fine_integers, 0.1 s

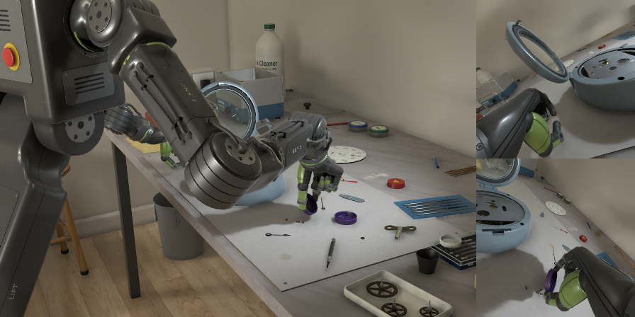R 378 -368 44, -2 16 -99, 100 10 0, 27, tips 15 17 124, 15 73 125, 6 45 63, -10 43 56, -22 42 51. L 433 42 26, 22 -29 -93, -91 29 -31, 3, tips 17 -34 107, 18 -60 107, 6 -43 74, -10 -40 66, -21 -39 59. Base. Camera -620 -997 554, 73 60 -33, 62 -78 -4
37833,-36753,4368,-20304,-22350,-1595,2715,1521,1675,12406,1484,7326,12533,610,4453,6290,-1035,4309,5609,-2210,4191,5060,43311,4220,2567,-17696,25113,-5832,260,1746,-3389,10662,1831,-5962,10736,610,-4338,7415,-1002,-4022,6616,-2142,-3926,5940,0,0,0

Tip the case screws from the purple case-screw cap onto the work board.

37677,-36064,4723,-19109,-24242,-676,1228,1599,2761,12239,1544,6232,12361,612,4457,6285,-1069,4253,5592,-2170,4192,5049,43308,4223,2569,-17698,25115,-5844,289,1731,-3370,10672,1816,-5985,10745,597,-4328,7343,-1005,-4022,6624,-2110,-3931,5949,4,7,-2
